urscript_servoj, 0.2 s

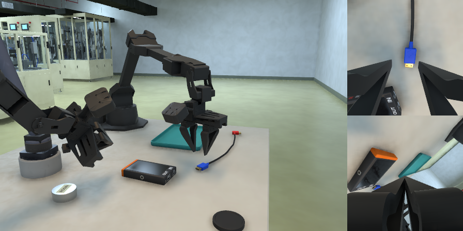R joints 76 7 132 21 -22 25, 203 -20 95, 34 81 -48, -58 58 57, 0. L joints 49 40 61 -3 79 -74, 412 72 53, 2 4 -100, 83 -56 0, 36. Camera 450 -603 309, -15 96 -24, 99 15 -1
servoj([1.3189, 0.1277, 2.2971, 0.3630, -0.3755, 0.4418]) # right
rq_move(255) # right
servoj([0.8629, 0.7064, 1.0692, -0.0438, 1.3778, -1.2908]) # left
rq_move(116) # left

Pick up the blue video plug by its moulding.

servoj([1.3189, 0.1276, 2.2973, 0.3826, -0.3755, 0.4219]) # right
servoj([0.8618, 0.7168, 1.0912, -0.0468, 1.3298, -1.2977]) # left
